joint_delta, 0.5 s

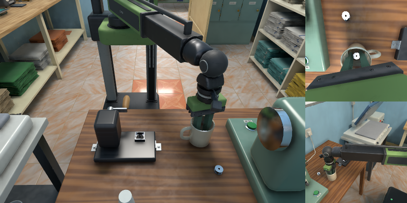R joints -26 243 0 -87 -168, 748 337 44, 5 1 -100, 23 -97 0, 23. Torso joints 600. Camera 1205 163 548, -78 1 -63, 1 100 0

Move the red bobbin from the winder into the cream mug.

R501501500500499515 T497
